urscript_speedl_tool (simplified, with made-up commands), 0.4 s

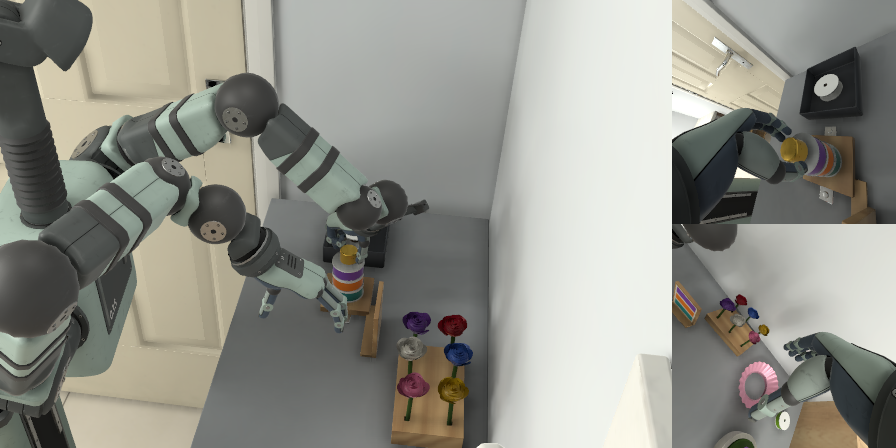R -38 807 769, 0 100 0, 100 0 -4, 81, tips 13 -10 103, 18 89 104, 3 90 105, -11 90 102. L 33 996 1103, 0 100 0, 63 0 -77, 41, tips 13 -13 104, 20 -66 105, 5 -67 105, -8 -34 55. Base. Camera 1112, 1 65 76, 100 -1 0

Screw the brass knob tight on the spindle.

right: speedl(in_tool([0.001, 0.000, 0.000, 0.00, 0.00, 0.00]), a=5)
right: rq_move(0)
right: set_thumb([0.000, 0.000, 0.000])
right: set_index([0.000, 0.000, 0.000])
right: set_middle([0.000, 0.000, 0.000])
right: set_ring([0.000, 0.000, 0.000])
left: speedl(in_tool([0.001, -0.003, 0.002, -0.01, 0.00, -1.79]), a=5)
left: rq_move(150)
left: set_thumb([0.000, -0.011, 0.000])
left: set_index([0.000, 0.011, 0.000])
left: set_middle([0.000, 0.015, 0.001])
left: set_ring([0.000, 0.000, 0.000])
set_base([0.000, 0.000, 0.000])
